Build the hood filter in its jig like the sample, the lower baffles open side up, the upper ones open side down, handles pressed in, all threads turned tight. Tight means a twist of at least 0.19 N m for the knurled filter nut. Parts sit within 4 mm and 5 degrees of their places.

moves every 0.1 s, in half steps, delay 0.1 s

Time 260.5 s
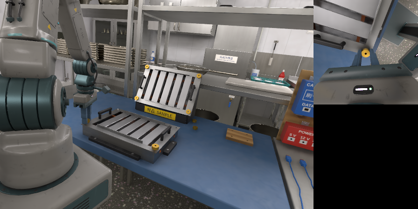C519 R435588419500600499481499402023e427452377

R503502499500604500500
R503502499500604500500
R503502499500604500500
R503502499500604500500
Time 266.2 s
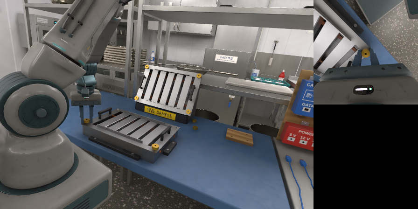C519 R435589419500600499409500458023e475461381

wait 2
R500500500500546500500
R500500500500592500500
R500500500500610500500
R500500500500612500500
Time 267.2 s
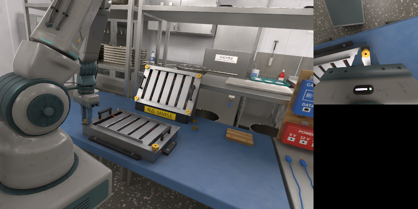C519 R435589419500600499426501568023e461456380

R500500500500610500500
R500500500500610500500
R500500500502610501500
R499500502502610501500
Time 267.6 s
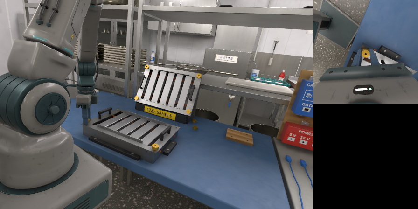C519 R435589419500600499501501600023e453454379

R499500502500610500500
R499500502500610500500
R499500502502610501500
R499500502502610501500
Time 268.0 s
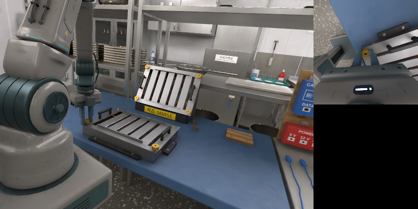C519 R435589419500600499574500567023e446453379

R502500501502610501500
R502500501502610501500
R502500501502610501500
R500500500501610503500
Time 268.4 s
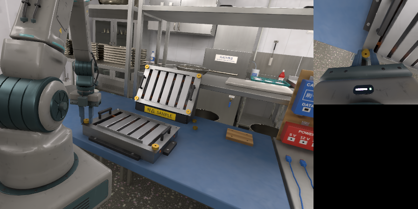C519 R435589419500600500599500490023e439452378

R500500500501610503500
R500500500499610502500
R500500500500610500500
R502500501500610500500
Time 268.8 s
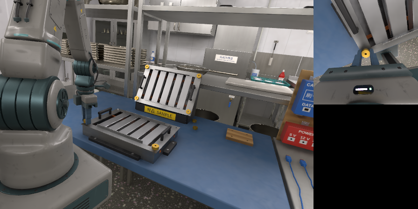C519 R435589419500600500560500420023e433452378

R502500501502610501500
R502500501502608501500
R502500501500608500500
R502502501500610500500
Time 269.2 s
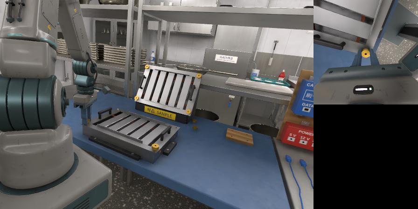C519 R435589419500600499481500402023e426453378

R500502500500610500500e458508501
R500502500500610500500
R500502500500610500500
R500502500500610500500
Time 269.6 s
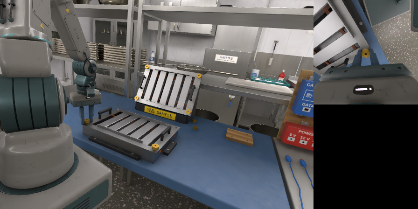C519 R435589419500600499415500448023e418455377

R500502500500610500500
R500502500500602500500
R502502501500564500500
R502502501500522500500
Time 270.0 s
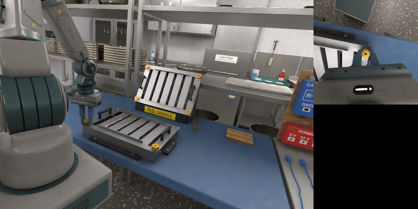C519 R435589419500600499403500526023e409457377

hold
hold
R500500500500500500500
hold
hold
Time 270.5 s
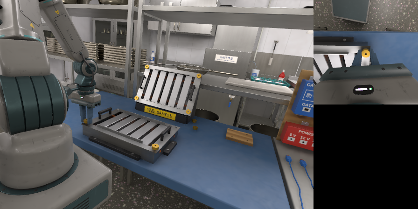C519 R435589419500600499407500536023e408458377

hold
R500500500500498500513
hold
hold
hold
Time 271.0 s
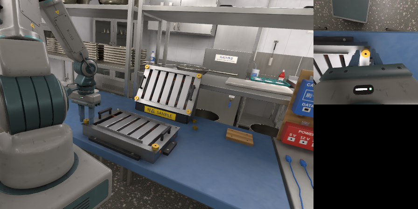C519 R435589419500600499407500536036e408458377

R500500500500482500500
R501500498500440500500
R501500498500404500500
R502500501500392500500
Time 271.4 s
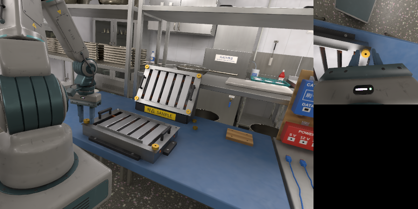C519 R435589419500600499400500506036e410457377

R500500500500390500500
R500500500500390500500
R500498500500390500500
R500498500500390500500
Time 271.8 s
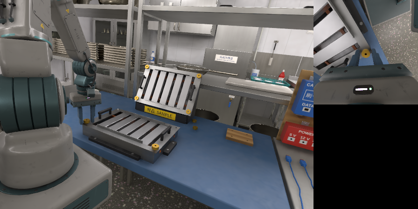C519 R435589419501600499428500431036e419454378

R500500500500390500500
R500500500500390500500
R500500500500390500500
R500500500500390500500
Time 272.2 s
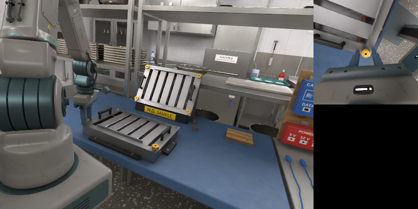C519 R435589419500600500503500400036e426453378

R500500500500390500500
R500500500500390500500
R501500498500392500500
R500500500500392500500
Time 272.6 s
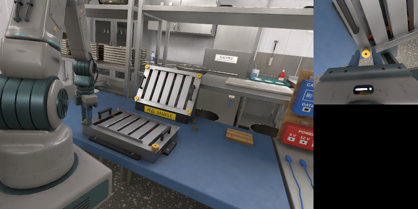C519 R435589419500600500576500435036e433452378

R500500500500390500500
R500500500501390498500
R500500500501390498500
R500500500498390499500
